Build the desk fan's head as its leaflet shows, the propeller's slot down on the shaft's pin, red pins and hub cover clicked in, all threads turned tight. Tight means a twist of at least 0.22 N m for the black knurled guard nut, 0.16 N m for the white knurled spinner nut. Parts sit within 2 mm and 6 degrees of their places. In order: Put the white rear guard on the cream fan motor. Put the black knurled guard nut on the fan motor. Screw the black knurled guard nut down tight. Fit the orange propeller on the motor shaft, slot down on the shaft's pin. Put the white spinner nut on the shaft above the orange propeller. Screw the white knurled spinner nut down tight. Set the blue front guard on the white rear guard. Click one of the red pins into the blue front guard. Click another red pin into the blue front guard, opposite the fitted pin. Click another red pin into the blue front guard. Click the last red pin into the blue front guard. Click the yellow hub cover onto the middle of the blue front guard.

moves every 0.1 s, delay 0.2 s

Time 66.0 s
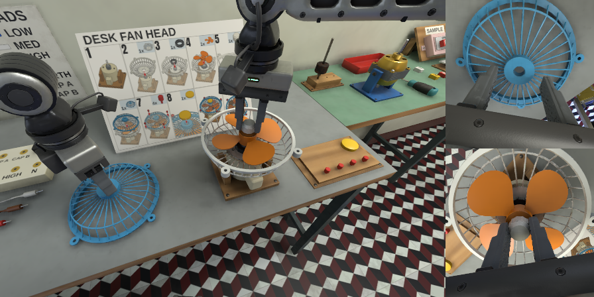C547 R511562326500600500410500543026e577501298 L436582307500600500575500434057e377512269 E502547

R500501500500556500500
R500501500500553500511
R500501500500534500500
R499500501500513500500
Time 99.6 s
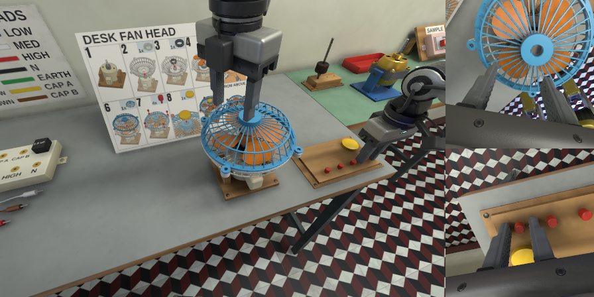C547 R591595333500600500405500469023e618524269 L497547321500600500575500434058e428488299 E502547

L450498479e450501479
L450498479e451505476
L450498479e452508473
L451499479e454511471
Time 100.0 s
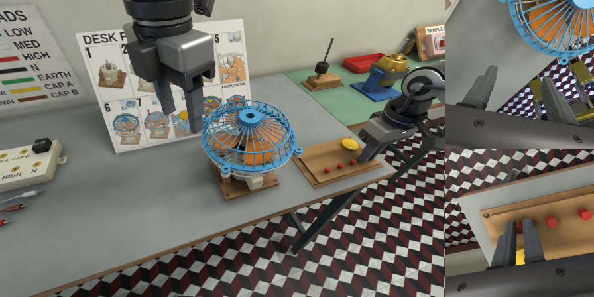C547 R591595333500600500405500469011e618524269 L476546312500600500575500434058e407488290 E502547

L456499481e461512472
L463499485
L474500489
L484500493
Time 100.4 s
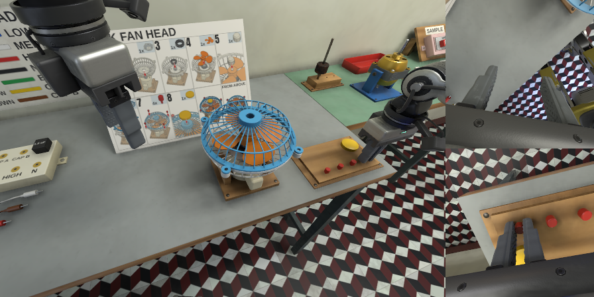C547 R591595333500600500405500469011e618524269 L457546304500600500575500434058e390493278 E502547

L492500496
hold
hold
hold
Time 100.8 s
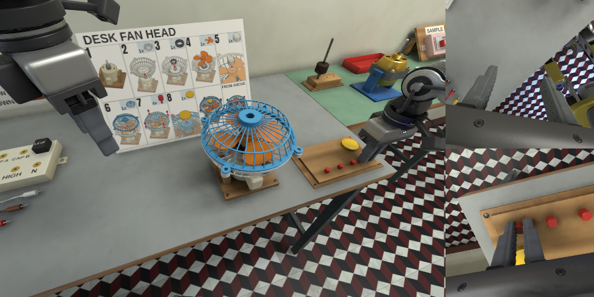C547 R591595333500600500405500469011e618524269 L453546301500600500575500434058e386496274 E502547

R500492500
R499482500500499500500
R493471500500498500500
R484464501500496500500
R472461504500494500500
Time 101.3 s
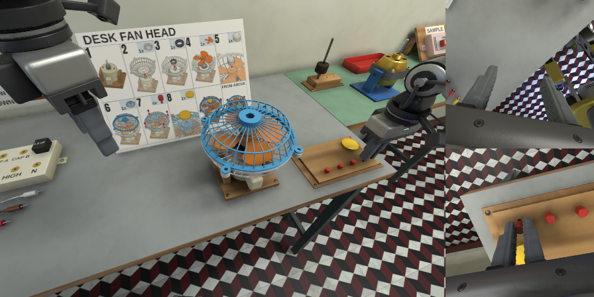C547 R591590333500600500405500468011e618522268 L453546301500600500575500434058e386496275 E502547

R463462505500492500500
R457465506499491500500e484481520
R454468507499490500500
R452471508500489500500
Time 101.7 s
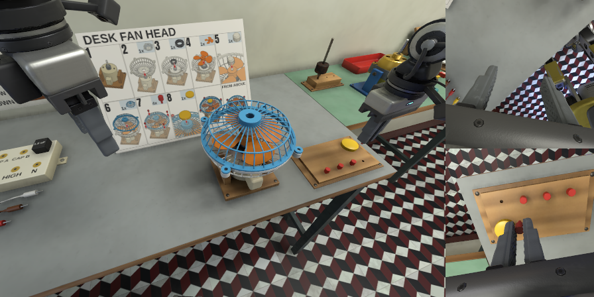C547 R578574335500600500409500459011e614515274 L453546301500600500575500434058e386496275 E502547

R450473508500488501500
R449475508500488501500
R449476508500488500500
R448478507500488500500
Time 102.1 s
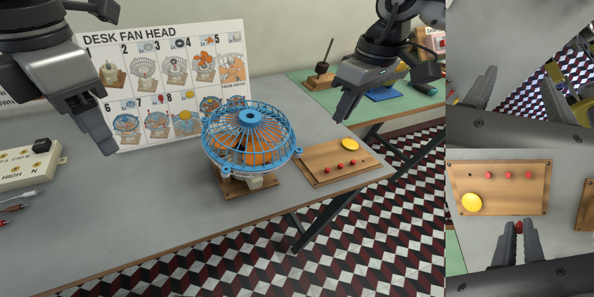C547 R557562338500600500417500444011e603509285 L453546301500600500575500434058e386496275 E502547

R447480507500487500500
R447482506501487500500
R446483505501488501500e459488517
R446485503500488501500e456489515
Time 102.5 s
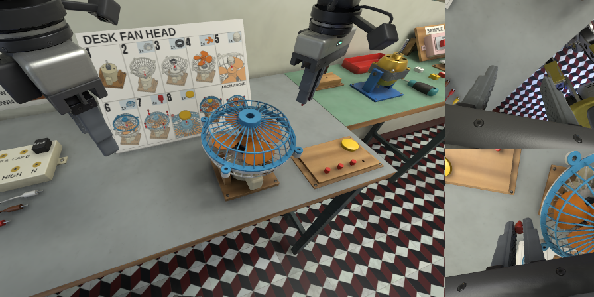C547 R535553341500600500429500430011e586504295 L453546301500600500575500434058e386496275 E502547

R445488502500489500500e454492513
R444492499500489500500
R444497496500490500500
R448506493500491500500
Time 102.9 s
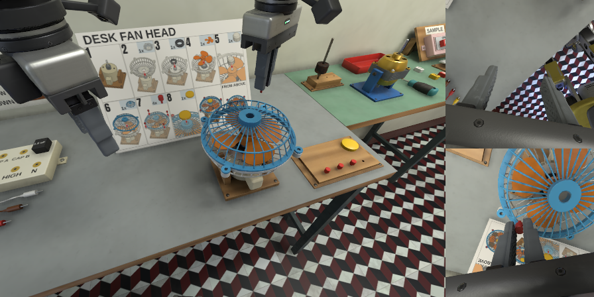C547 R515547342500600500440500420011e572501300 L453546301500600500575500434058e386496275 E502547

R454515491501492501500
R467525492501494501500
R481530495500496501500
R492527498
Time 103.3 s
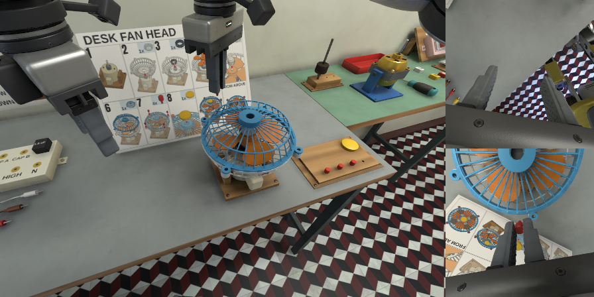C547 R491550339500600500453500412011e552504303 L453546301500600500575500434058e386496275 E502547

R498519499500499500500
R500510499
hold
hold
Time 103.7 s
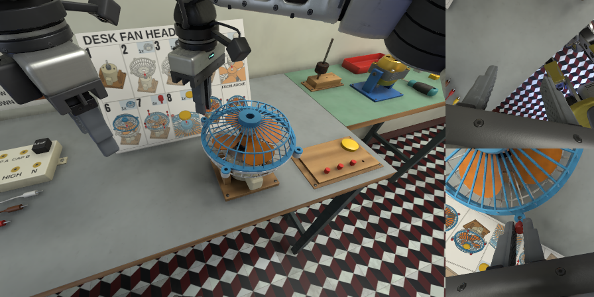C547 R487560338500600500455500410011e551507304 L453546301500600500575500434058e386496275 E502547

hold
R500501501
R500502501
R500503500
R500504500
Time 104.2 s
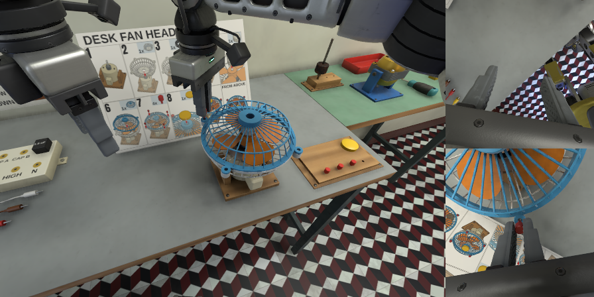C547 R487561338500600500455500410011e551508304 L453546301500600500575500434058e386496275 E502547

R500506500
R500508500
R501510500
R501513500
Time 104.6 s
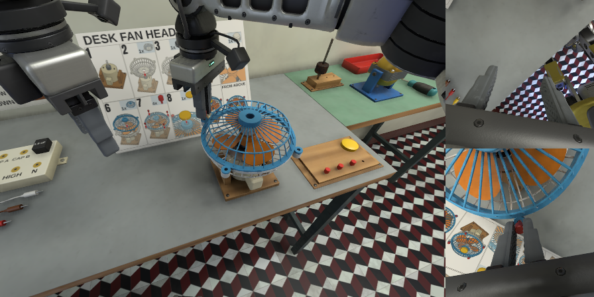C547 R487563338500600500455500410011e551509304 L453546302500600500575500434058e386496275 E502547

R500514500
R500517500
hold
hold
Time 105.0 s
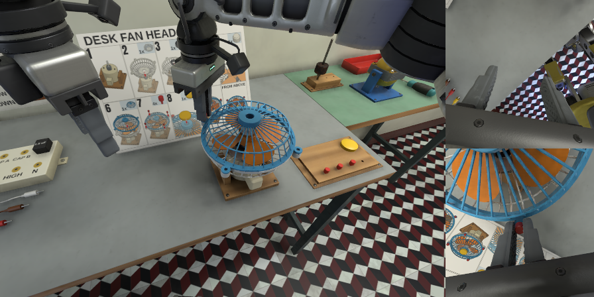C547 R487564339499600501455501411011e551510305 L453546302500600500575500434058e386496275 E502547

R500508500
R500504500
R500501500
R500499500
hold
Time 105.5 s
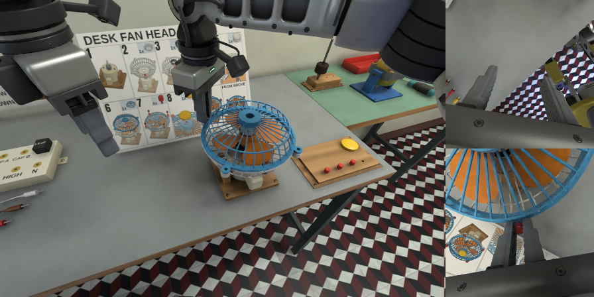C547 R487565338500600501455500410011e551510305 L453546302500600500575500434058e386496275 E502547

hold
R500499500500500500513
R500500500
hold
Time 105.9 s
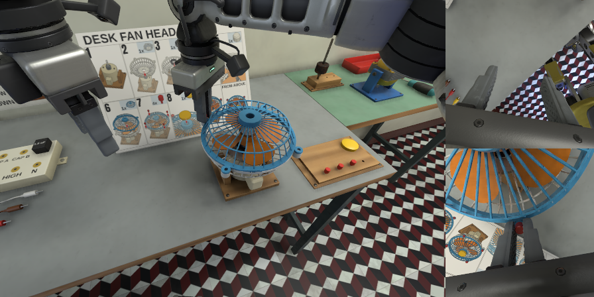C547 R487565338500600500456500410011e551510305 L453546302500600500575500434058e386496275 E502547

hold
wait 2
R500492500
R502483500
R508474500500501500500
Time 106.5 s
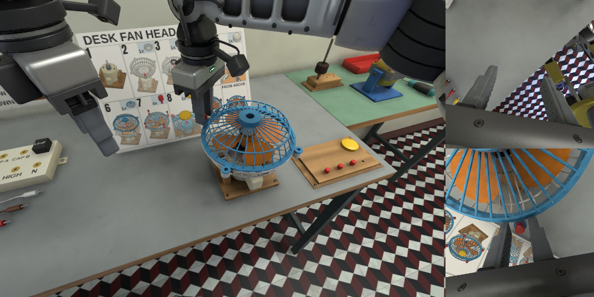C547 R487565338500600500455500410024e551510305 L453546301500600500575500434058e386496275 E502547

R517471500500503500500
R532474499500504500500
R545480498500505500500
R553488498500507500500
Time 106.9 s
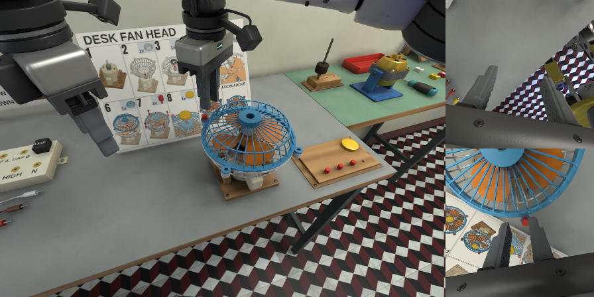C547 R492554338500600500453500412024e554505303 L453546301500600500575500434058e386496275 E502547

R555495498499508500500e548495487
R555502497499508499500
R555506496500508499500
R554511496500509500500
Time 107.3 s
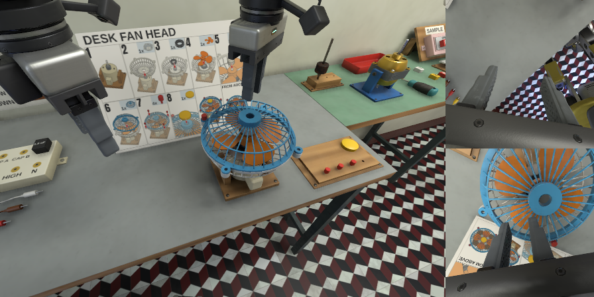C547 R518550337500600500443500418024e578502298 L453546301500600500575500434058e386496275 E502547

R554515495500509500500
R552519495499509499500
R551521495499509499500
R550523495500509500500
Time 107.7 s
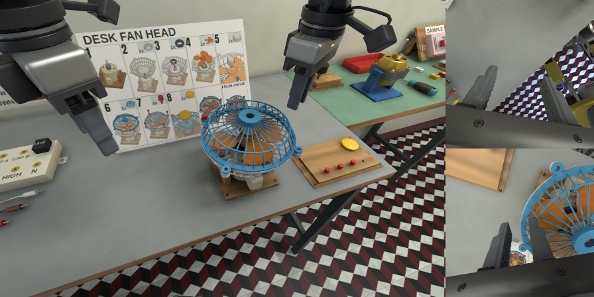C547 R538555335500600501434500425024e592505292 L453546302500600500575500434058e386496275 E502547

R550525494500509500500
R548527494500509500500e526511475
R547528495500508499500e523511475
R545531495500507500500
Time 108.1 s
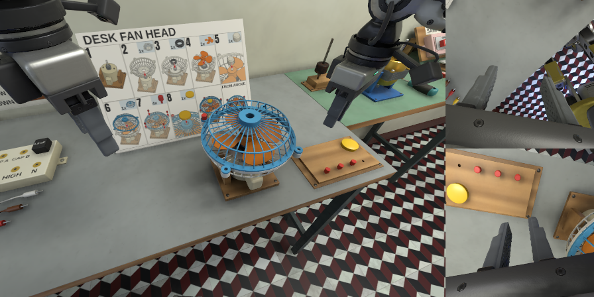C547 R562566333500600500423500436024e610513279 L453546302500600500575500434058e386496275 E502547

R542534495500506500500
R533534497500505499500
R522532498500504499500
R511526499
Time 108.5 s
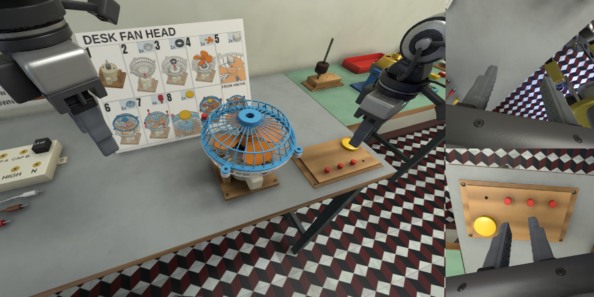C547 R579580331500600500418500443024e617519270 L453546302500600500575500434058e386496275 E502547

R504517500
R500508500
R499503500
hold
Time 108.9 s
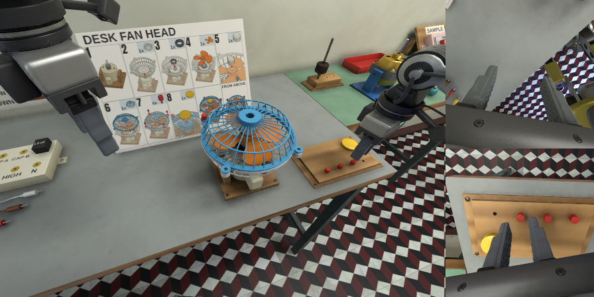C547 R582588331500600500417500444024e618522269 L453546302500600500575500434058e386496275 E502547

hold
R500508499
R500516499
R500518499
R500513500
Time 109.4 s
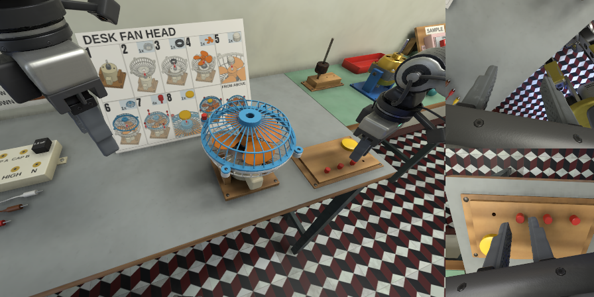C547 R582591330500600500417500444024e618523269 L453546302500600500575500434058e386496275 E502547

R500506500
R500502500
hold
R500500500500500500476
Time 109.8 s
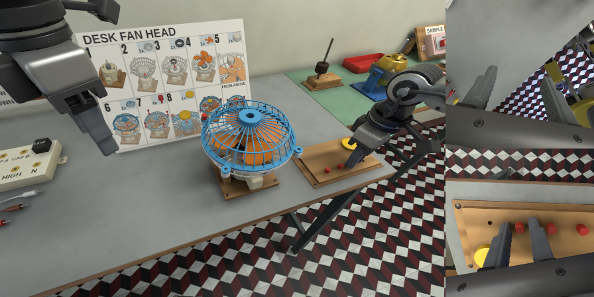C547 R582595330500600500417500444024e617524270 L453546301500600500575500434058e386496275 E502547

hold
hold
hold
hold
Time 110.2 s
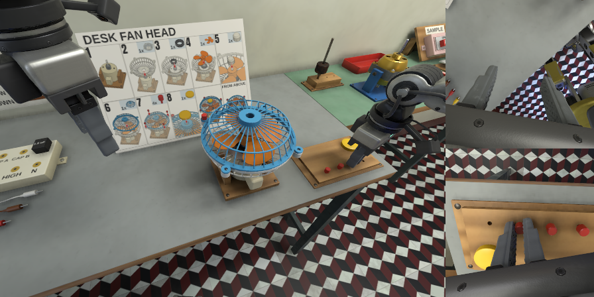C547 R582595330500600500417500444011e617524270 L453546301500600500575500434058e386496275 E502547

hold
R500492500
R499484500
R494477498500498500500
R486473495500495500500
R475469492500492500500e497485503
